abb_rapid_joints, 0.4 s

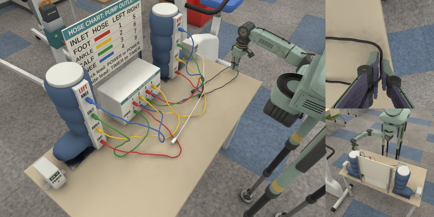R joints 100 84 -86 92 84 -94 4, 549 -448 37, 0 0 -100, -22 -98 0, 3. Torso joints 619. Base. Camera 274 703 913, 37 -54 -76, -81 -58 2
MoveAbsJ [99.9,83.7,-85.9,91.6,83.8,-94.3,3.9], vmax, fine, tool0;
g_MoveTo 3.1;
Set_torso [619.1];
Set_base [0.0,0.0,0.0];

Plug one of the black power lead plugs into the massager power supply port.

MoveAbsJ [99.9,88.1,-82.2,79.9,86.6,-97.4,-7.7], vmax, fine, tool0;
g_MoveTo 0.2;
